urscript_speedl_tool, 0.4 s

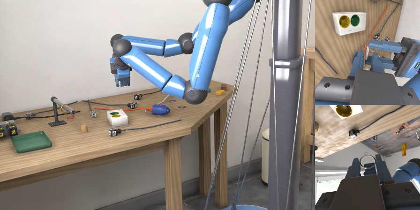R -168 381 1770, 10 71 -70, 99 0 14, 37. L -164 367 1742, -9 71 70, -9 -71 70, 20. Base. Camera 573, -1 27 96, 100 5 0

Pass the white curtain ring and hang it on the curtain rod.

speedl(in_tool([0.000, 0.000, 0.000, 0.00, 0.00, 0.00]), a=5) # right
rq_move(166) # right
speedl(in_tool([0.000, 0.000, 0.004, 0.00, 0.00, 0.00]), a=5) # left
rq_move(254) # left
set_base([0.000, 0.000, 0.000])
